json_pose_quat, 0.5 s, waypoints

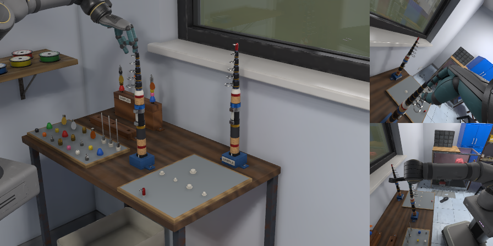R 589 -115 368, 14 -20 -97, -19 -97 18, 9, tips 13 24 105, 13 55 106, 5 37 62. Base. Camera -677 -905 748, 83 41 -38, 43 -90 -2
{"arm": {"position": [0.589, -0.115, 0.368], "rotation": [0.095, 0.989, -0.086, 0.078], "gripper": 0.009, "thumb": [0.013, 0.024, 0.105], "index": [0.013, 0.055, 0.106], "middle": [0.005, 0.037, 0.062]}, "base": [0.000, 0.000, 0.000]}

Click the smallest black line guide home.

{"arm": {"position": [0.589, -0.115, 0.354], "rotation": [0.089, 0.989, -0.087, 0.083], "middle": [0.005, 0.036, 0.062]}}
